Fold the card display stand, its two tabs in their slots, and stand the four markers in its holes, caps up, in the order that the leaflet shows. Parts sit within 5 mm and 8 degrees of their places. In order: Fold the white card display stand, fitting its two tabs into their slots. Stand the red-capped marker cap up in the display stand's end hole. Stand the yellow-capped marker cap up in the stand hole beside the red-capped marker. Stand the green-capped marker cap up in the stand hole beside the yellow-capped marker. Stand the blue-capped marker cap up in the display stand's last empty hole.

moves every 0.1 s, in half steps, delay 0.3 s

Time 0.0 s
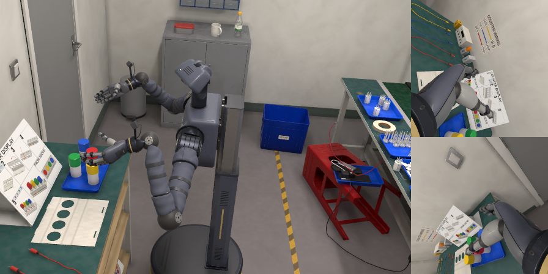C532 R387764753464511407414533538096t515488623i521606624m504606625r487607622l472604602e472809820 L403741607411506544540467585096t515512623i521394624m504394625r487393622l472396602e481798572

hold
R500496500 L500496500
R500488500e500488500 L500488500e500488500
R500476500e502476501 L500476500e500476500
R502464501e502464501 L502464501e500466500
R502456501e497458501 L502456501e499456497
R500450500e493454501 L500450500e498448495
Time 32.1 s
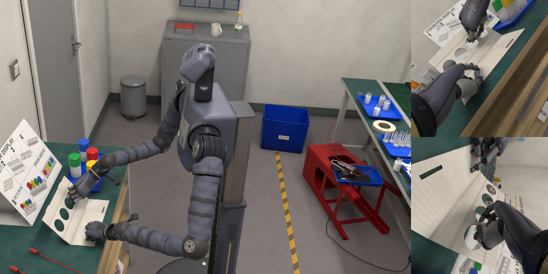C532 R372819619418558502498501400001t518538606i518561608m506545563r490543556l478542551e462796700 L407838579473595517581532451000t532422594i529390621m505460564r490462559l478463554e506781521

R510496498498500514500t501512492i503486492
R496500498498500496500t500504498i501495498
R484504498499500478500t500499500i500501500
R476510499499498466500t500498500i499502500
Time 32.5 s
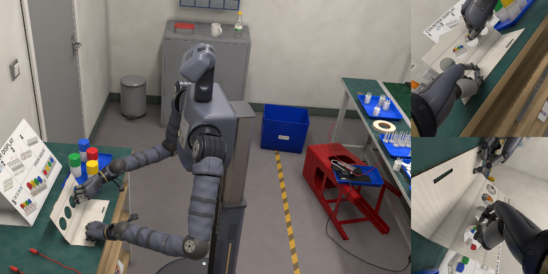C532 R376816619408540503497501400001t518538606i518561608m506545563r490543556l478542551e473799699 L407838579473595517581532451000t532422594i529390621m505460564r490462559l478463554e506781521

R474512499499500462500t500494500i499506500m500500502r500499501l500499501e436482504
R478510499499500464500t499490501i499507500m500499506r500499502e446484498 Li498518505
R488502498499500468500t499491501m500498507r500498506l500499504
R508488500499500478500t499494501m500499507r500499504
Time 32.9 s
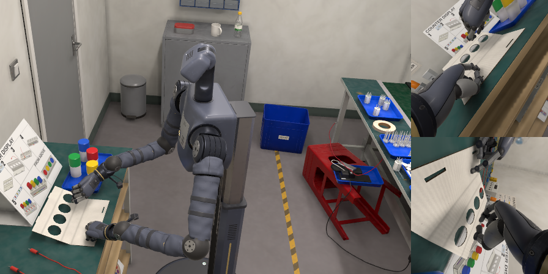C532 R374818619416554502498500400002t518536606i518562608m506545563r490543556l478542551e467797700 L407838579473595517581532451000t532422594i529389621m505460564r490462559l478463554e506781521

R522476499t500497500m500500505r500499507l501499506
R518482499500500496500m500500504r500499505 Li497518505
Rm500500502r500499503l501499504
Rr500500502
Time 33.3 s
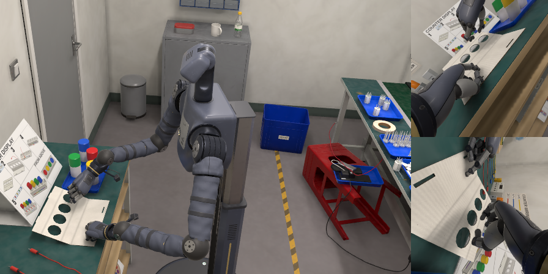C532 R374817619428569502498500400014t517527607i517569608m506543571r490541561l478540555e459795700 L407838579473595517581532451000t532422594i529390621m505460564r490462559l478463554e506781521

Rr500500501 Li498519505
hold
Rt500497504i500504505m500500504r500500501
Rt500488513i500515514m499503520r500498512l500499504
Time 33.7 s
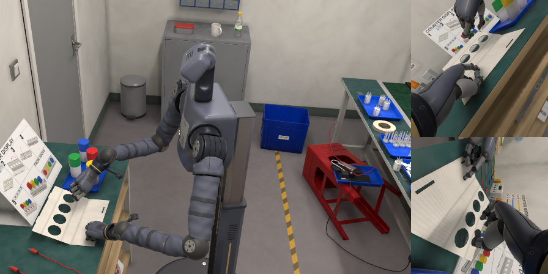C532 R376815619428570502497500400015t517526606i517569608m506543574r490540566l479539559e460795700 L407838579473595517581532451000t532422594i529390621m505460564r490462559l478463554e506781521

Rt500476517i501528516m498524542r498512541l501501526
Rt498470512i503530509m498555544r497546553l497523546
Rt500475503i504519501m499552527r497564538l491557539 Li498519506
Rt498487499m500537507r499552513l492557517
Rt499495499m500516500r501524500l496536497
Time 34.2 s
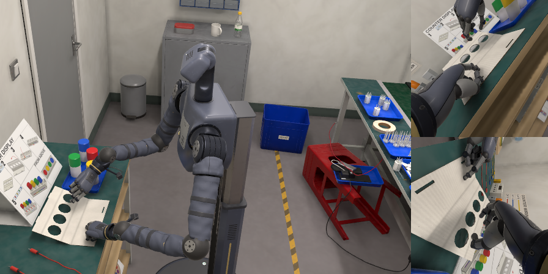C532 R376815619428570502497500400039t518513620i517586623m505548598r490539584l480537569e459795700 L407838579473595517581532451000t532422594i529390621m505460564r490462559l478463554e506781521

Ri501501500r501509498l501515494 Li498517505
Rt500499500r500503499l501509496
R494502500498502498500t500507501i500489501m500493500r500495499l501493503 L504530496
R490500500496510494500t500512501m500488500r500488500l500491504 L504526496
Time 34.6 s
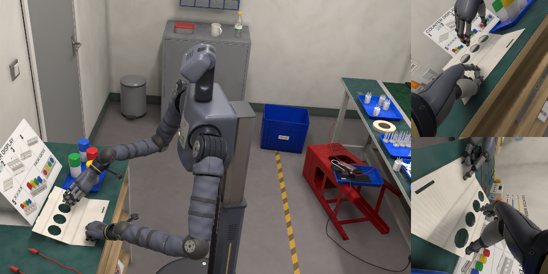C532 R376815619428570502498500400096t515488623i520605624m504603625r487604623l471596607e459795700 L407837579473595517581532451000t532422594i529390622m505460564r490462559l478463554e506781521

R484500498492520488500t500514501i500487500m500488500r500489500l500489504 L502522496
R478498499487528482500i500489500m500488500r500488500l500488501e499504466 L502518496i498517504
R474496501483534478500i500488500m500488500r500488500l500490500e485496474 L502516496i498517504
R472494501481538477500t499504498i500488500m500488500r500488500e473492481 L504514496i498517504
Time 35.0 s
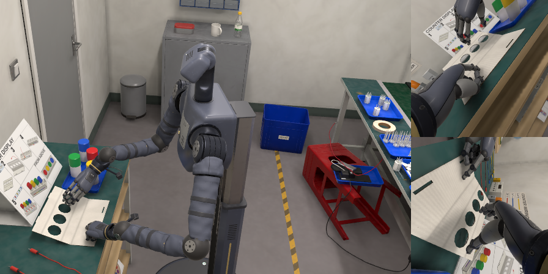C532 R376815619429571503494499400089t515493624i521596626m504599625r488599622l473593608e460795699 L407837579473595517581532451000t532422594i529390622m505460564r490462559l478463554e506781521

R472494501481540477500t500509500i500495500m500494500r500490500e469490483 L504512496i498517503
R472494501483542476500t500512500i500496500m500495500r500495500e466486485 L504510496i498516503
R474492501483540476500t500504500i500497500m500498500r500497500e464482487 Li498515503
R474494503481540477500i500498500m500498500e464482491 L506512494
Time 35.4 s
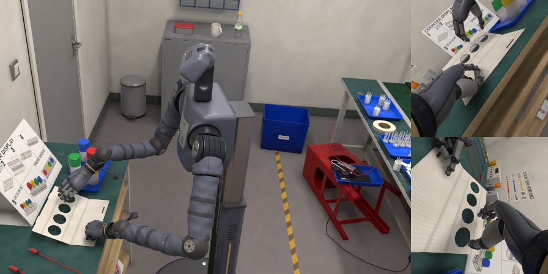C532 R371814619443581510470490405063t515504624i521581625m504583625r488584622l473580609e457795693 L407837579474595516582530451000t532422594i529392622m505460564r490462559l478463554e506781521

R474494503481540477500t500502500i500499500e462480493
R472494503481540477500t501514498i500494499m500496499e460478493 Li498513503
R472494503481540477500t500501500i501500500m500499500e460474493
R472494505481540477500t500499500i500502500e460472495 Li499512503
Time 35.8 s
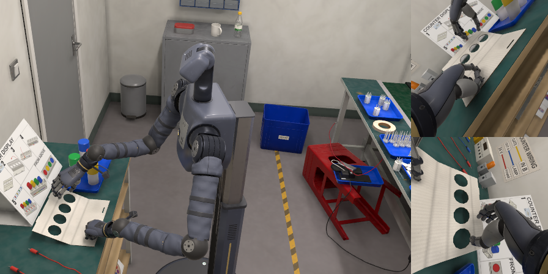C532 R366813620462592513441486421051t515512624i521577625m504579625r488578622l473580609e450792690 L406836579475596515582529451000t532422594i528394622m505460564r490462559l478463554e506781522

R474494505481540477500e460472497
R474496505481540477500e464476491 Li499511503
R474494505483540476500e466474489
R474494503481540477500e464470493 Li499510503
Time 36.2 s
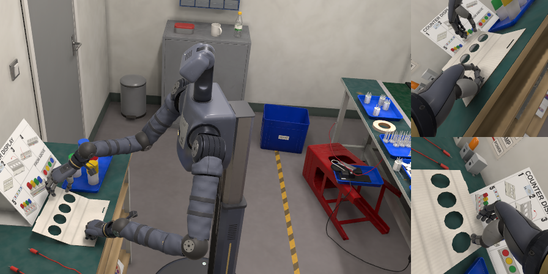C532 R361812621482598508418489444045t515517624i521576625m504577625r488578622l473580609e441786689 L407836579476596515582529451000t532422594i528393622m505460564r490462559l478463554e506781522

R472494505481540477500e468470493 Li499510503
R474496507481540477500e476478483 Li498509503
R476500505483538476500t500502500m500499500r500498500l500498500
R480510505485532478500t500508500i500496500m500498500
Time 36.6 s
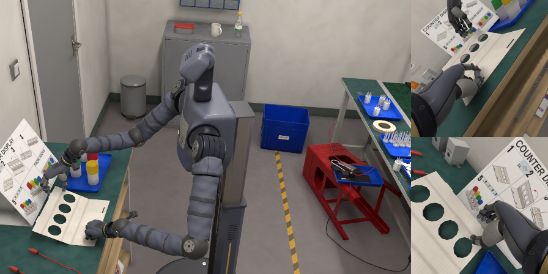C532 R357811621501600497404500472046t515516624i521577625m504577625r488578622l473580609e433780688 L407836579476596515582528451000t532422594i529392622m505460564r490462559l478463554e506781521

R486524504489524482500t500502500i500499500m500499500
R492542502496512486500t500509499i500495500m500497500 Li499509502
R498550500498504488500t500499500i501500500m500499500r500497500l500497500
R502550500500500490500t500507499i500496499m500498499
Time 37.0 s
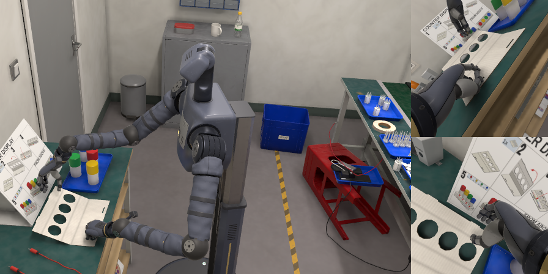C532 R352811622515597482401515498043t515519624i521576625m504577625r488577622l473578609e429776683 L407837579476596515582528451000t532422594i528391622m505460564r490462559l478463554e506781521

R502540500500500494500t500499501i500499500m500498500
R504522498t500502500m500499500r500495500l500495500
R506506498t500503499i500498500m500499500l500496500
R506500500t500506499i500496500m500498500r500495500l500496500
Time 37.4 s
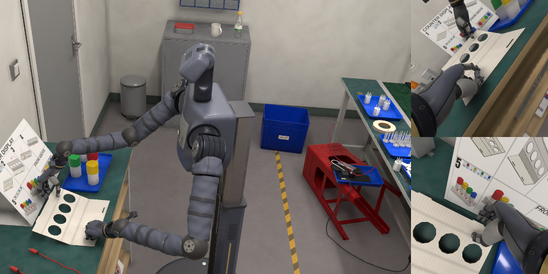C532 R352821622524595478403525503036t515523624i521573625m504574625r488574622l473576609e429776680 L407837579476596515582528451000t532422594i529391621m505460564r490462559l478463554e506781521

R506500500l500498500
R506498500t500504500i500497500m500497500r500498500l500498500 Li499509503
R506498500m500497500r500498500l500497500
R506500500500500502500t500504499i500497499m500497499r500497500l500497500
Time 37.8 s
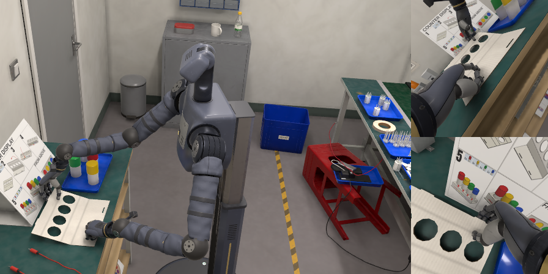C532 R353823622524594478403526503029t515528623i521570625m504573625r488569622l473571609e430777680 L407837579476596515582528450000t532422594i529391621m505460564r490462559l478463554e506781521

R506502500500500504500t500505499i500496499m500497499r500497500l500499500
R506502500502500510500t500506499i500495500m500497500
R506502500503500518500t500506499i500495500m500498500 Li498508503
R506504500501500526500t500507498i500494499m500498500r500499500
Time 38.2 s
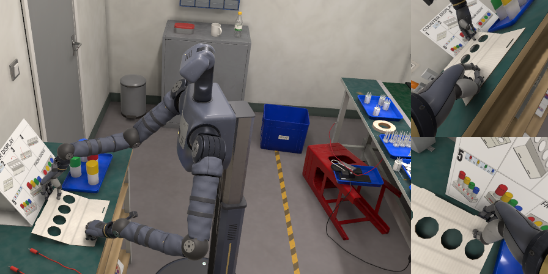C532 R354823622524595478403525503022t516531623i521568625m504569625r488566622l472569609e431778681 L407837579476596515582528451000t532422594i529391621m505460564r490462559l478463554e506781521

R508506500501500532500t500510497i500492498m500497499r500498500e533528531
R510508500501500536500t501511497i500491498e533526537
R510508498501500538500t501512497i499490498m500497500e537526533
R512508498501500538500t501513496m500498500r500499500
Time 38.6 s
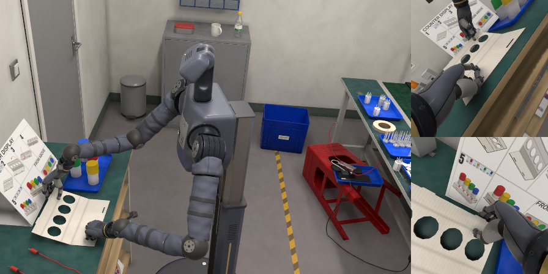C532 R355822622512597479401513503019t516533623i521568625m504566624r488564622l472570609e435782684 L407837579476596515582528450000t532422594i529390621m505460564r490462559l478463554e506781521

R512508498501500540500t501514496i499488497m500498500r500499500l500498500 Li499508503
R512508498503500540500t500513496i500487497m500498500r500498500
R512508498503502542500t501514495i500486496m500498499
R514508500501502544500t501515494i500485496r500497499
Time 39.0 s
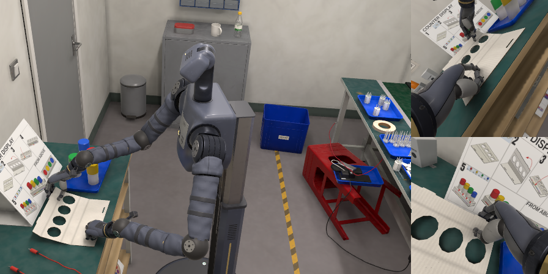C532 R356822622486597479401487503014t517536622i521568626m504562624r488562622l472570609e442787690 L407837579476596515582528450000t532422594i528390622m505460564r490462559l478463554e506781521

R516508500501500544500 Li500507502
R518508497501500546500t501517493i499485496r500497499e552524501
R518510497501500546500
R520510497501500544500t501519492i499483495m500497499l501497500 Li499508502
